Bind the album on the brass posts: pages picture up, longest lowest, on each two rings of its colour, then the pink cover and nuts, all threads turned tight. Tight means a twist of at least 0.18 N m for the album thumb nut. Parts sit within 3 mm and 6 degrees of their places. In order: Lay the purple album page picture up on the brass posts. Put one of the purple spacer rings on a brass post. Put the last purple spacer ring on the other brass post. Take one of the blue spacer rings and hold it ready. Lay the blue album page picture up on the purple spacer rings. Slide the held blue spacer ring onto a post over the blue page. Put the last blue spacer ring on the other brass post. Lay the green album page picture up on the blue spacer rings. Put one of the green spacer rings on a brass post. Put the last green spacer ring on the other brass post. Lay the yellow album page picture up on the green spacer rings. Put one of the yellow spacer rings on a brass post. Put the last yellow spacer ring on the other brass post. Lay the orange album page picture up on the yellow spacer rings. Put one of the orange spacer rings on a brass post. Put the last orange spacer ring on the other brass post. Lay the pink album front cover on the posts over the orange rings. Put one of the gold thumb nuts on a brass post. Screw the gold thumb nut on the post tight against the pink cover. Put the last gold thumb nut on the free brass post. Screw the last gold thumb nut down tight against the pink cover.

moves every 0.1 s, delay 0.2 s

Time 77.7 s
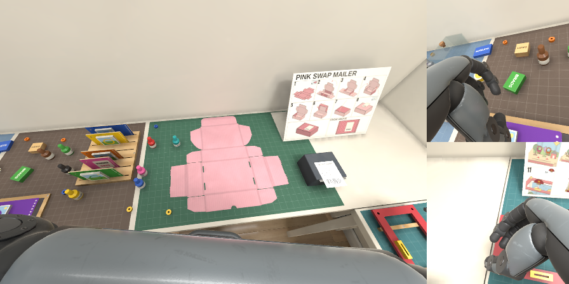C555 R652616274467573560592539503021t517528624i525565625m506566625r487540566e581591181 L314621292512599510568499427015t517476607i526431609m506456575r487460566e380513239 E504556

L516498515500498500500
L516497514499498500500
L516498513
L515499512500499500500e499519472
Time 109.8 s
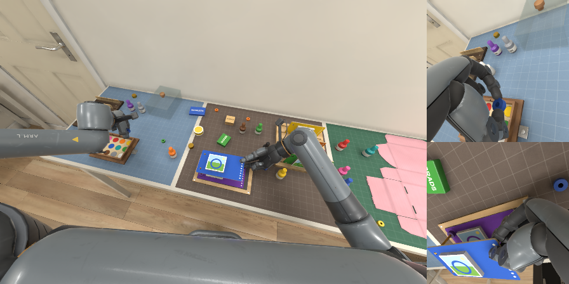C555 R529638323403514479513599506000t517542622i524555624m506555625r486543556e594609242 L413624351500600500544500410005t517470607i525441609m506455565r487458558e377528267 E504556

hold
hold
hold
R500504500499500497500
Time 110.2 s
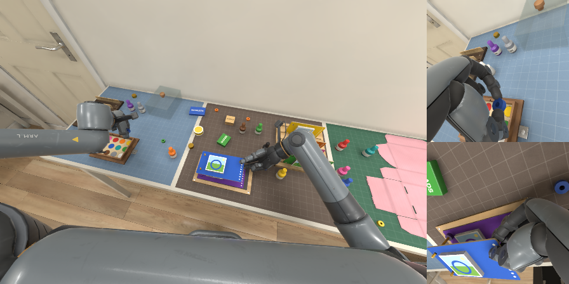C555 R528640323403514479513599506000t517542622i524555624m506555625r486543556e594609242 L413624351500600500544500410005t517470607i525441609m506455565r487458558e377528267 E504556

R499508500498500494500
R499510501498500493500
R499509500499500494500t503521490i499485493m500489494
R500505500500500496500t501507497i500495498m500496498
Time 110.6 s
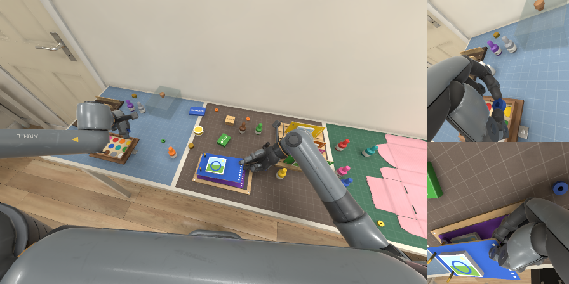C555 R528642323404519479518598504000t517542622i524555624m506555625r486543556e594609243 L413624351500600500544500410005t517470607i525441609m506455565r487458558e377528267 E504556

Rt500499500i500501500m500501500
Rt500499500i500502500
Rt500499500i500502500m500502500
R500500500t500499500
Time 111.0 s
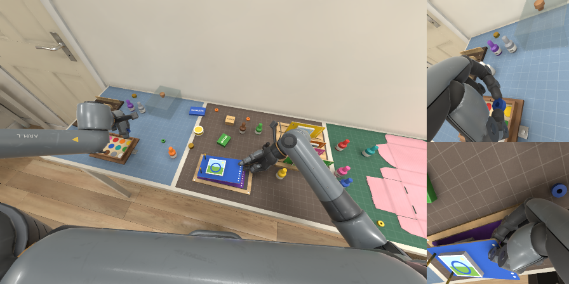C555 R528644323405524479523597504000t517540623i524556624m506555625r486543556e594609244 L413624351500600500544500410005t517470607i525441609m506455565r487458558e378528267 E504556

R499500500499501499500t500498500i500502500m500502500
R498497499500504496500t500491500i501508500m500508499r500498504
R497494499500507492500t500491501m500508500r500497506
R497494498500509488500t500492501r500498507
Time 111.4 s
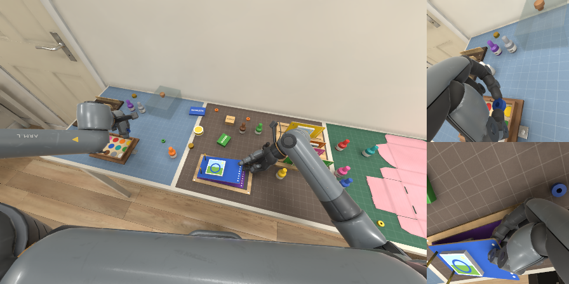C555 R528644323405525480525597503005t516538623i525560624m506558625r486543556e594609244 L413624351500600500544500410005t517470607i525441609m506455565r487458558e377528267 E504556

R496495498500511485500i500502500r500499506
R496498498500512484500i500501500r500500504
R496501498500513483500
R495505498500514482500i500499500r500500501
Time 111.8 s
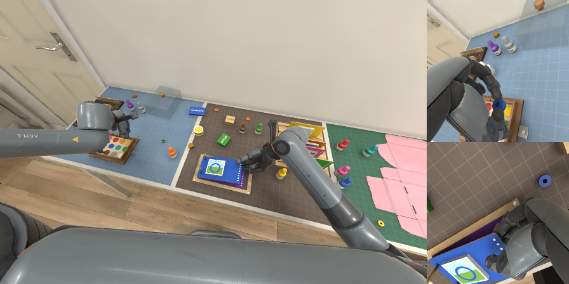C555 R527643323410543494543590499021t516529624i525566624m506566625r487540565e595608243 L413624351500600500544500410005t517470607i525441609m506455565r487458558e377528267 E504556

R495507498501514482500r500500501
R496509499501511484500
R497509500500509488500
R498507500
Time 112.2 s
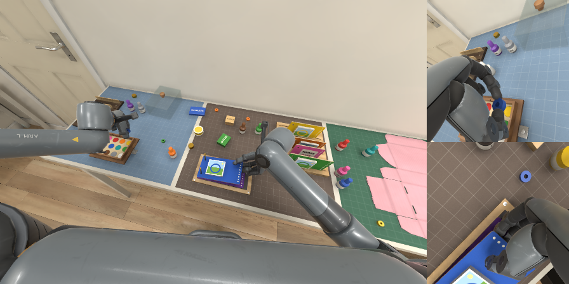C555 R526646323425565511564576489021t516528624i525566624m506566625r487540566e593609244 L413624351500600500544500410005t517470607i525441609m506455565r487458558e377528267 E504556

hold
R500500500500500500500
hold
R500500500
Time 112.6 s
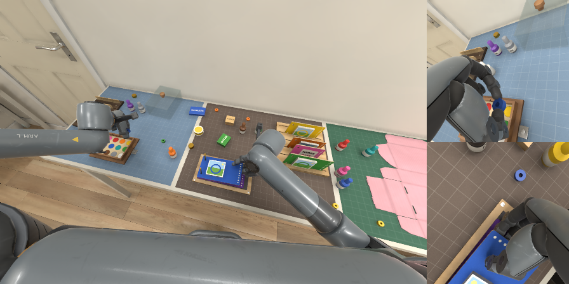C555 R525648323431570515569571485020t516528624i525566624m506565625r487540567e591610246 L413624351500600500544500410005t517470607i525441609m506455565r487458558e377528267 E504556

R501500499 L502500499500501500500
R506501498 L513501497500505500500
R512500497 L527502494500510500500
R516499497m500501500 L544503491500517500500
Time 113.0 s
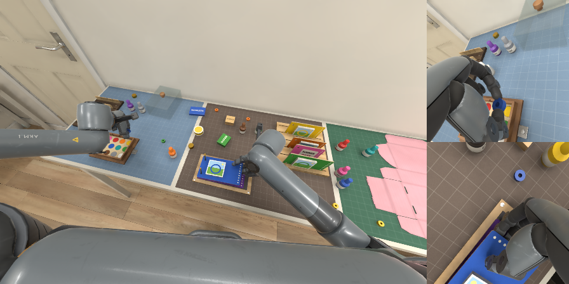C555 R526648323431571515569571485020t516528624i525566624m506565625r487540567e591610246 L414624351500600500543500410005t517470607i525441609m506455565r487458558e378528267 E504556

R516495496 L557504488500522500500
R513483497 L562505487500524499500
R510469498 L563505487500524499500e510505527
R510456500501499499500 L562505486500524499500
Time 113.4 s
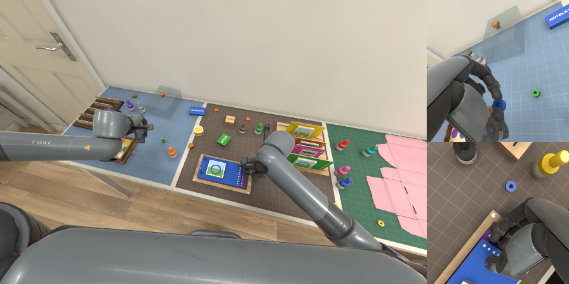C555 R532646321431570515569571485021t516528624i525566624m506566625r487540567e594609242 L434626347499600500517500402005t517470607i525441609m506455565r487458558e378530272 E504556

R514449502504497499500 L563504487500525500500
R530457505510493498500e520486496 L564505486500525500500e519509535
R547471508515488497500 L564504486500525499500e524508536
R557479509518486497500 L563504487500524499500e529509536
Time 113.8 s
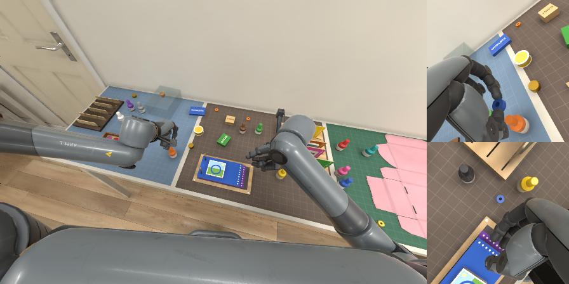C555 R538627322431570517570571490021t516528624i525566624m506566625r487540567e597607244 L461628341499600500481500402005t517470607i525441609m506455565r487458558e384533284 E504556

R559482508519486497500 L559505488500522499500e530508534
R559484503521485497500 L542512491500516499500
R559486496522485496500 L523517495500509499500
R558489487523484496500 L508513498
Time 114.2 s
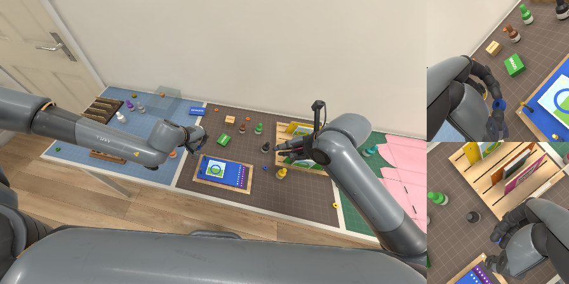C555 R561618326430568521571566523021t516528624i525566624m506566625r487540567e607598231 L487631336500600500449500414005t517470607i525441609m506455565r487458558e395536300 E504556

R557491480524483496500 L501504499
R559495475525483495500 L499500499500500500500
R559499474525483495500
R559503477525483495500e479502476
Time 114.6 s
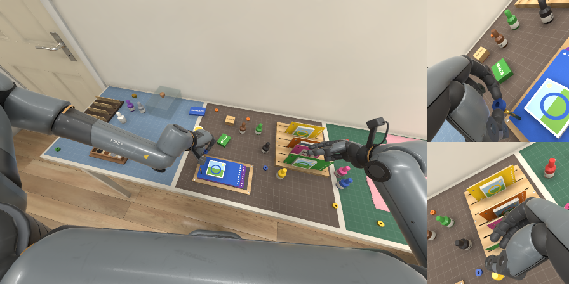C555 R587614320427564525563549560021t516528624i525566624m506566625r487540567e606592206 L491635335500600500445500417005t517470607i525441609m506455565r487458558e400541304 E504556

R560506481525483495500e486510494
R559509484524483495500e495515511
R556511487522483496500 L500500501
R543509491518486497500
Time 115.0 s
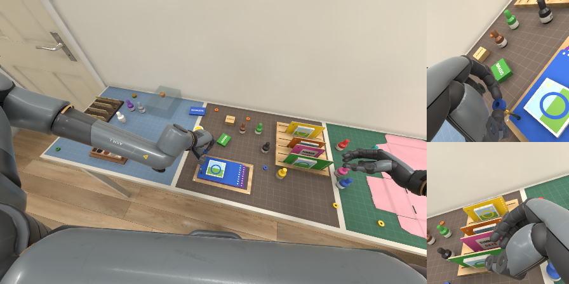C555 R612615310424558529546518587021t516528624i525566624m506566625r487540567e597592194 L491635335500600500445500417005t517470607i525440609m506455565r487458558e400540304 E504556

R530506494513491497500 Lt500497499i500504498
R515503497507495498500
hold
hold
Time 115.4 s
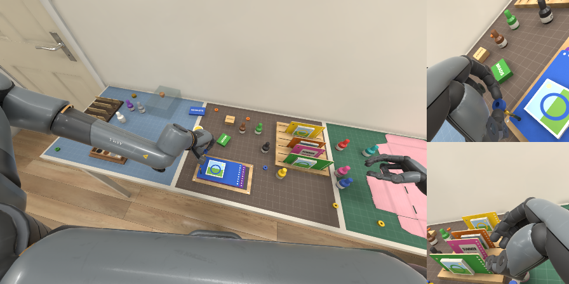C555 R627618307421554529531495595021t516528624i525566624m506566625r487540567e598597204 L491635335500600500445500417005t517470607i525441609m506455565r487458558e399540304 E504556

hold
L499503500504500501500
L498507500508500501500
R500500500 L498508500506500501500
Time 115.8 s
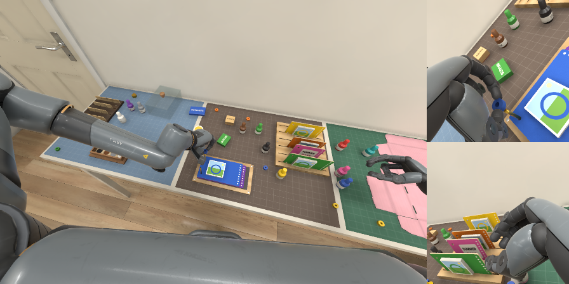C555 R629618307421554528529493595021t516528624i525566624m506566625r487540567e599597205 L491635335500600501445500417005t516470607i525441609m506455565r487458558e400540304 E504556

L499509500
L500512500
L500517500
L500523500e507515504
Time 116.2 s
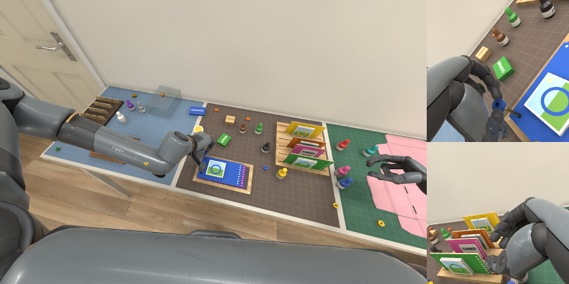C555 R629618307421554528529493595021t516528624i525566624m506566625r487540567e600597205 L490639335498600507445505417005t516470607i525441609m506455565r487458558e400545304 E504556

L500526500e508517504
L500522500e505515502
L500515500t501498499i500503498
L500507499t500499500i500501500
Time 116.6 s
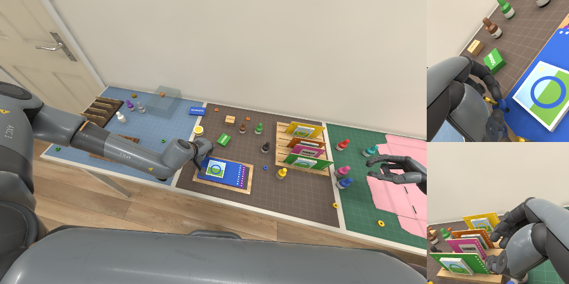C555 R629618307421554528529493595021t516528624i525566624m506566625r487540567e599597205 L490647336498600507445505417005t516470607i525441609m506455565r487458558e402551305 E504556

L500502499t500501500i500499500
Lt500501500i500498500
Lt500502500i500498500
Lt500503500i500497500
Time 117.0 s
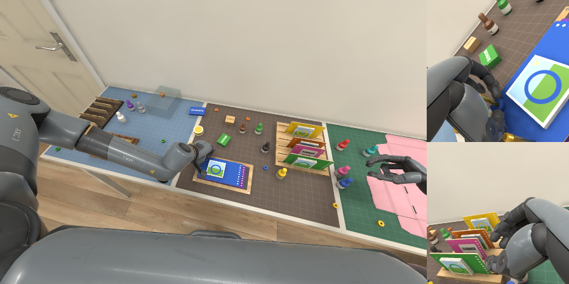C555 R629618307421554528529493595021t516528624i525566624m506566625r487540567e599597205 L490652335498600507445505417007t516471608i525440609m506455565r487458558e403554305 E504556

Lt500506500i500493500m500500502r500500501
Lt501503500m500501505r500501505
Lm500500506r500501505
Lm500500506r500501505
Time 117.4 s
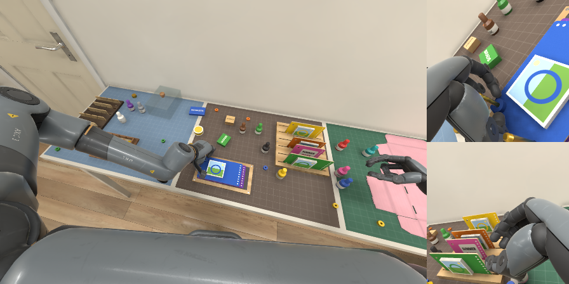C555 R629618307421554528529493595021t516528624i525566624m506566625r487540567e599597205 L490652335498600507445505417014t516475607i526434609m506455566r487458558e403554305 E504556

Lm500500504r500501504
Lm500500503r500501503
Lr500500502
Lm500500501
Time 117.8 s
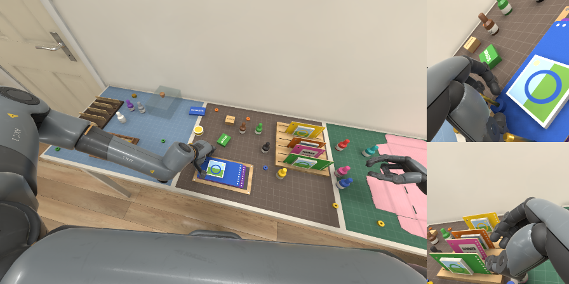C555 R629618307421554528529493595021t516528624i525566624m506566625r487540567e599597205 L490652335498600507445505417015t517475607i526432609m506456573r487460565e403554305 E504556

Lr500500501
L500498500
L500489500
L500478500
L503471500
L510470499500499500500e503480504
